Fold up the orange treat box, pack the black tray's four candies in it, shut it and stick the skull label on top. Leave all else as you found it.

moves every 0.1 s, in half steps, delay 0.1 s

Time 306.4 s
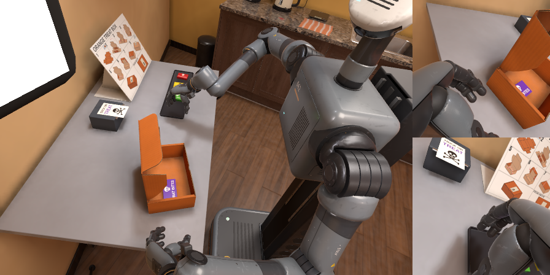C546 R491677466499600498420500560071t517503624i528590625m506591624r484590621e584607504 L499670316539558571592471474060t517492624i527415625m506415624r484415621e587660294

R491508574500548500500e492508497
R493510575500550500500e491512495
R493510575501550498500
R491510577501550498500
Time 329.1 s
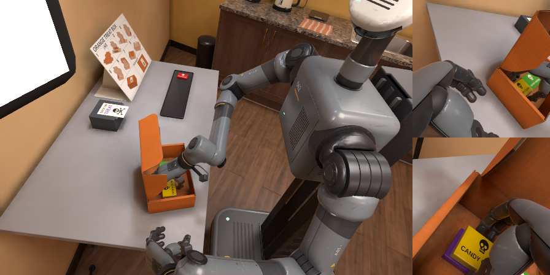C546 R491696368500600500402500479062t516506624i527585625m506584624r484585621e547641459 L499670316539558571592471474060t517492624i527415625m506415624r484415621e587660294

Ri500501500
Rm500501500
R502496501
R502482501
R503464500
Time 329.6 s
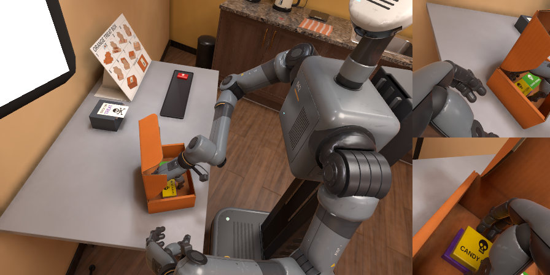C546 R491694368500600500402500479062t517507624i527585625m506586624r484586621e547641459 L499671316539558571592471474060t517492624i527415625m506415624r484415621e587660294

R505442504
R511424511
R521428529e497476533
R529442550
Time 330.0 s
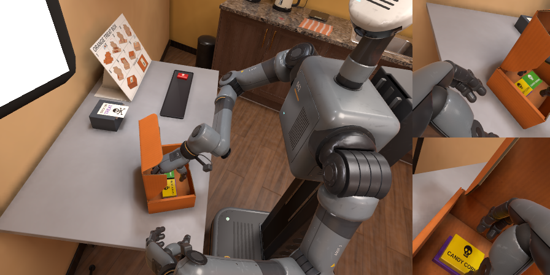C546 R493680371500600500402500479062t517507624i527586625m506586624r484586621e546637463 L498671316539558571592471474060t517492624i527415625m506415624r484415621e587660294

R536460571
R538476585
R527486592
R513492598e554458580
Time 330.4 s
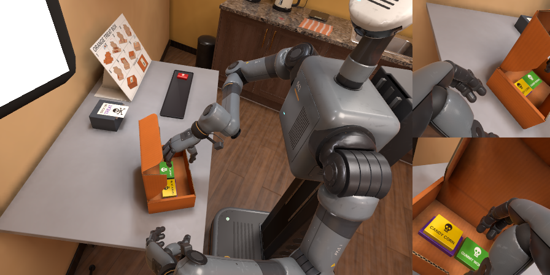C546 R501673389500600499402500479062t517507624i527586625m506586624r484586621e556633480 L499670316539558571592471474060t517492624i527415625m506415624r484415621e587660294

R496498600e554446577
R483500601
R477502601
R477502601
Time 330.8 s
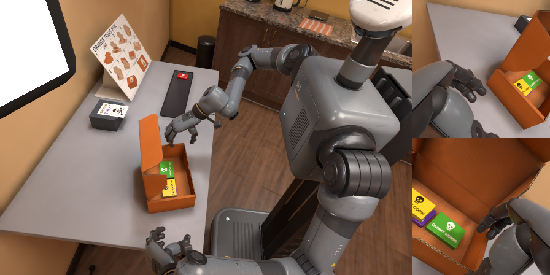C546 R498673414500600499402500479062t517507624i527586625m506586624r484586621e569620495 L498670316539558571592471474060t517492624i527415625m506415624r484415621e587660294

R480502604503506500500
R483502603502512501500e547440534
R489506603500524500500e545446527
R493508604500534500500e541456519
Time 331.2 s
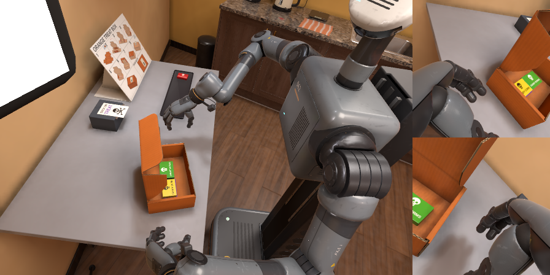C546 R495673434500600500401500489062t517507624i527586625m506586624r484586621e580608503 L499671316539558571592471474060t517492624i527415625m506415624r484415621e587660294

R496508603500540500500
R498508604500544500500
R499508603500544500500
R498508604500544500500
